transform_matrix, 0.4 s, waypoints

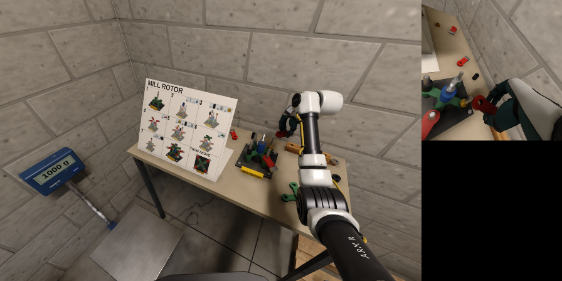R 638 -356 165, -1 -1 -100, 99 13 -1, 23, tips 15 27 125, 24 64 125, 6 65 125, -10 42 58, -21 41 52. Base. Camera 91 -8 622, 74 -3 -67, -4 -100 0
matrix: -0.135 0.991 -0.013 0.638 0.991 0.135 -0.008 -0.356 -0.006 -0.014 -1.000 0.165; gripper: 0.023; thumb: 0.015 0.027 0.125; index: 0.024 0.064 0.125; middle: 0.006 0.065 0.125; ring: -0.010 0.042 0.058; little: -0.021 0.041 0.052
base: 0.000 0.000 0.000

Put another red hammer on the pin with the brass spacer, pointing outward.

matrix: -0.287 0.958 -0.013 0.647 0.958 0.287 -0.009 -0.336 -0.005 -0.014 -1.000 0.167; gripper: 0.008; thumb: 0.016 0.033 0.123; index: 0.023 0.061 0.124; middle: 0.006 0.062 0.125
